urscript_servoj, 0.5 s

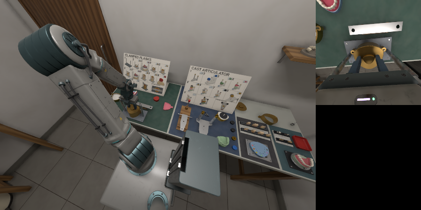R joints 20 29 -43 133 39 31 -1, 257 -304 94, 0 -1 -100, -100 5 0, 44. Torso joints 580. Base. Head -74 54. Camera -55 78 733, 17 -57 -80, -96 -28 0
servoj([0.3411, 0.4978, -0.7513, 2.3213, 0.6759, 0.5368, -0.0110])
rq_move(154)
set_torso([0.580])
set_base([0.000, 0.000, 0.0000])
set_head([-1.2835, 0.9340])

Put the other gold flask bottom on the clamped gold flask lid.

servoj([0.4001, 0.5508, -0.7804, 2.0505, 0.5663, 0.7482, -0.0129])
rq_move(61)
